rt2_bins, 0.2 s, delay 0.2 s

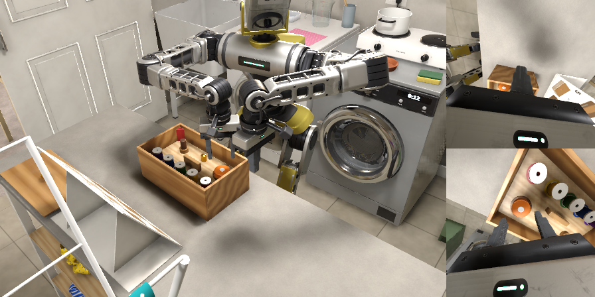R 405 50 145, 0 0 -100, 55 -84 0, 57. L 473 197 202, 1 0 -100, 98 -20 1, 0. Base. Camera 1171 576 852, -67 -45 -59, -53 85 -5

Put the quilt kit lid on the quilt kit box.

0 128 113 138 128 125 121 124 128 128 128 128 128 128 255 128 128 128
